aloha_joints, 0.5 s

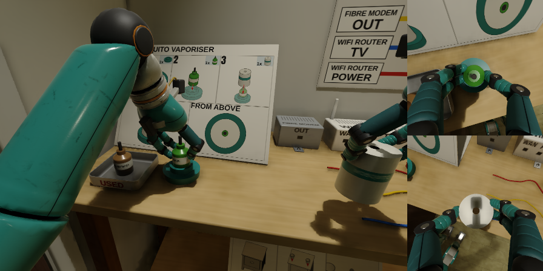R joints 59 48 -41 115 -126 84 -55, 507 -110 125, 42 24 -88, 51 -86 0, 49, tips 0 -33 145, 12 32 146, -12 35 147. L joints 34 3 5 111 4 -106 89, 520 200 56, 45 -7 -89, -14 -99 1, 28, tips 0 22 144, 12 -22 145, -12 -24 146. Torso joints 473. Head 20 24. Camera 195 32 258, 86 31 -41, 34 -94 0
[0.601, 0.050, 0.089, 1.931, 0.070, -1.843, 1.547, 0.22, 0.000, 0.022, 0.144, 0.012, -0.022, 0.145, -0.012, -0.024, 0.146, 1.029, 0.836, -0.720, 2.001, -2.195, 1.472, -0.965, 0.39, 0.000, -0.033, 0.145, 0.012, 0.032, 0.146, -0.012, 0.035, 0.147, 0.473, 0.349, 0.423]

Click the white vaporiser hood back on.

[0.597, 0.049, 0.088, 1.927, 0.069, -1.833, 1.545, 0.23, 0.000, 0.024, 0.144, 0.012, -0.023, 0.145, -0.012, -0.026, 0.146, 1.029, 0.836, -0.719, 2.001, -2.194, 1.472, -0.965, 0.27, 0.000, 0.003, 0.132, 0.012, 0.004, 0.137, -0.012, 0.004, 0.137, 0.473, 0.350, 0.423]
